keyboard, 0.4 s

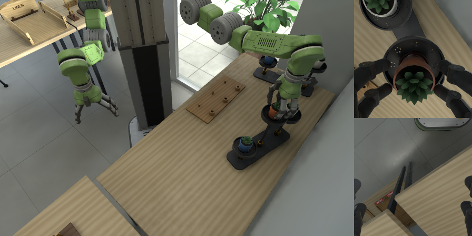R -334 689 567, 0 100 0, 97 0 22, 126, tips 18 -74 147, 18 74 147, -18 74 147, -18 -74 147. L 363 649 552, 0 100 0, 6 0 -100, 59, tips 19 39 147, 18 -37 147, -18 -36 147, -18 37 147. Base. Camera 930, -2 79 62, 100 2 0

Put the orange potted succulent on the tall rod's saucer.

L> r51 z14 thumb 0 1 0 index 0 -2 0 middle 0 -2 0 ring 0 1 0
